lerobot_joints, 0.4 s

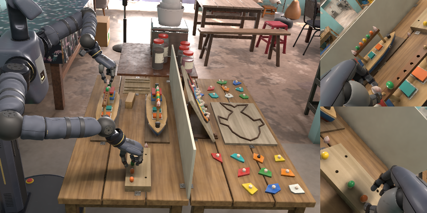R joints 80 82 -93 103 77 -42 15, 522 -428 80, 0 0 -100, 98 18 0, 16, tips 15 25 124, 16 68 126, 7 43 74, -10 40 66, -21 39 60. L joints 111 44 -102 137 63 -71 80, 420 83 202, 3 -1 -100, -94 35 -3, 3, tips 16 -34 124, 16 -59 125, 7 -45 63, -10 -43 56, -22 -42 51. Torso joints 653. Camera 467 -1463 914, 13 87 -48, 99 -11 6
{"right_j1.pos": 80.1, "right_j2.pos": 82.4, "right_j3.pos": -92.9, "right_j4.pos": 102.6, "right_j5.pos": 76.5, "right_j6.pos": -41.9, "right_j7.pos": 15.2, "right_grip.pos": 17, "right_thumb_x.pos": 15.1, "right_thumb_y.pos": 24.8, "right_thumb_z.pos": 124.0, "right_index_x.pos": 15.6, "right_index_y.pos": 68.4, "right_index_z.pos": 125.8, "right_middle_x.pos": 6.6, "right_middle_y.pos": 43.5, "right_middle_z.pos": 73.7, "right_ring_x.pos": -9.9, "right_ring_y.pos": 40.3, "right_ring_z.pos": 66.2, "right_little_x.pos": -21.1, "right_little_y.pos": 39.0, "right_little_z.pos": 59.8, "left_j1.pos": 111.2, "left_j2.pos": 44.5, "left_j3.pos": -102.5, "left_j4.pos": 137.5, "left_j5.pos": 63.5, "left_j6.pos": -70.6, "left_j7.pos": 80.0, "left_grip.pos": 3, "left_thumb_x.pos": 15.6, "left_thumb_y.pos": -33.6, "left_thumb_z.pos": 123.8, "left_index_x.pos": 16.5, "left_index_y.pos": -58.9, "left_index_z.pos": 125.1, "left_middle_x.pos": 6.6, "left_middle_y.pos": -44.9, "left_middle_z.pos": 63.1, "left_ring_x.pos": -10.0, "left_ring_y.pos": -43.2, "left_ring_z.pos": 55.8, "left_little_x.pos": -22.0, "left_little_y.pos": -42.1, "left_little_z.pos": 51.0, "t1.pos": 653.0}

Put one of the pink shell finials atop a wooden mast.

{"right_j1.pos": 80.1, "right_j2.pos": 82.4, "right_j3.pos": -92.9, "right_j4.pos": 102.6, "right_j5.pos": 76.6, "right_j6.pos": -41.9, "right_j7.pos": 15.2, "right_grip.pos": 17, "right_thumb_x.pos": 14.9, "right_thumb_y.pos": 24.7, "right_thumb_z.pos": 124.0, "right_index_x.pos": 15.6, "right_index_y.pos": 68.2, "right_index_z.pos": 125.7, "right_middle_x.pos": 6.6, "right_middle_y.pos": 43.4, "right_middle_z.pos": 73.5, "right_ring_x.pos": -9.9, "right_ring_y.pos": 40.4, "right_ring_z.pos": 66.0, "right_little_x.pos": -21.2, "right_little_y.pos": 39.0, "right_little_z.pos": 59.6, "left_j1.pos": 109.8, "left_j2.pos": 44.0, "left_j3.pos": -103.2, "left_j4.pos": 138.0, "left_j5.pos": 61.2, "left_j6.pos": -71.0, "left_j7.pos": 82.0, "left_grip.pos": 0, "left_thumb_x.pos": 18.2, "left_thumb_y.pos": -49.9, "left_thumb_z.pos": 117.8, "left_index_x.pos": 18.6, "left_index_y.pos": -43.4, "left_index_z.pos": 119.3, "left_middle_x.pos": 6.6, "left_middle_y.pos": -45.0, "left_middle_z.pos": 63.1, "left_ring_x.pos": -10.3, "left_ring_y.pos": -42.6, "left_ring_z.pos": 56.0, "left_little_x.pos": -21.6, "left_little_y.pos": -42.2, "left_little_z.pos": 51.2, "t1.pos": 653.0}
